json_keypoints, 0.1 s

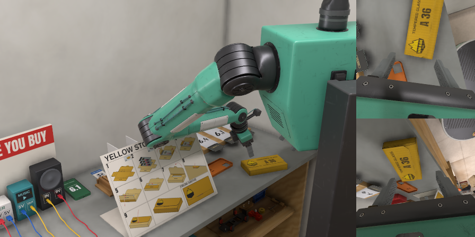R 509 -156 128, 0 50 -86, -99 -10 -6, 80. L 520 25 122, 26 -37 -89, -97 -10 -24, 80. Base. Camera -931 629 926, 90 -19 -40, -21 -98 -1
{"right": {"points": [508.2, -216.3, 231.9, 558.4, -151.1, 131.3, 459.3, -160.9, 125.0]}, "left": {"points": [488.3, 69.8, 229.2, 471.5, 20.3, 110.3, 567.8, 30.5, 134.3]}, "base": [0.0, 0.0, 0.000]}

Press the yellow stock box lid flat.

{"right": {"points": [508.1, -216.3, 231.8, 558.3, -151.1, 131.2, 459.2, -160.9, 124.9]}, "left": {"points": [487.3, 69.5, 229.4, 470.5, 20.0, 110.4, 566.8, 30.1, 134.4]}, "base": [0.0, -0.1, 0.000]}
